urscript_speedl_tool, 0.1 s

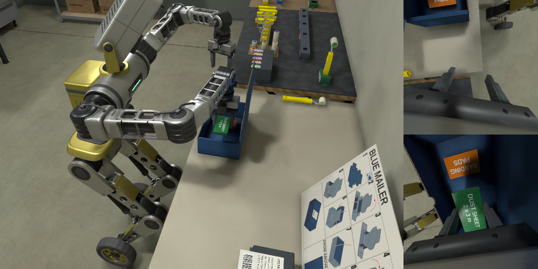R 72 788 950, 0 100 0, 97 0 -23, 54. L 77 717 1254, 0 100 0, -84 0 55, 70. Base. Camera 1658, -1 66 75, 100 1 0

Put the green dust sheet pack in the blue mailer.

speedl(in_tool([0.005, -0.003, 0.185, 0.00, 0.00, 0.00]), a=5) # right
rq_move(142) # right
speedl(in_tool([0.000, 0.000, 0.000, 0.00, 0.00, 0.00]), a=5) # left
rq_move(93) # left
set_base([0.000, 0.000, 0.00])
